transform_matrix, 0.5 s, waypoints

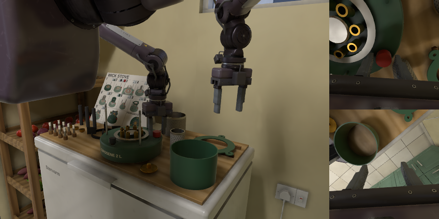R 456 -326 243, 0 1 -100, 74 -68 0, 69. L 516 -46 95, 0 0 -100, 77 -63 0, 44. Base. Camera -220 -451 407, 86 44 -25, 46 -89 2
right matrix: 0.676 0.737 -0.002 0.456 0.737 -0.676 0.005 -0.326 0.003 -0.005 -1.000 0.243; gripper: 0.069
left matrix: 0.633 0.775 -0.004 0.516 0.775 -0.633 0.001 -0.046 -0.001 -0.004 -1.000 0.095; gripper: 0.044
base: 0.000 0.000 0.000

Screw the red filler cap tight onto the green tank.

right matrix: 0.676 0.737 -0.002 0.456 0.737 -0.676 0.004 -0.325 0.002 -0.004 -1.000 0.243
left matrix: -0.463 0.886 0.003 0.516 0.886 0.463 0.000 -0.047 -0.002 0.002 -1.000 0.094
